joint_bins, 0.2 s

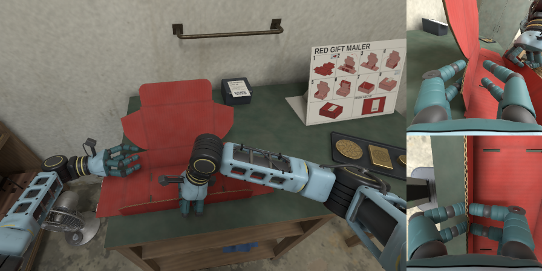R joints 48 27 -70 109 59 -85 71, 379 4 36, 0 26 -97, 100 3 0, 0, tips 19 -14 107, 19 -1 103, -19 -1 102, -19 -14 107. L joints 30 28 -24 52 123 -82 2, 533 154 64, 13 -99 -9, -95 -15 27, 28, tips 19 22 131, 19 -23 131, -19 -22 131, -19 21 131. Torso joints 654. Base. Camera 129 -10 592, 66 -9 -74, -14 -99 0

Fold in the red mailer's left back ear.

128 128 128 128 128 128 128 0 128 128 128 128 128 128 128 128 128 128 128 128 105 143 132 169 127 145 148 64 128 128 128 128 128 128 128 128 128 128 128 128 128 128 128 128
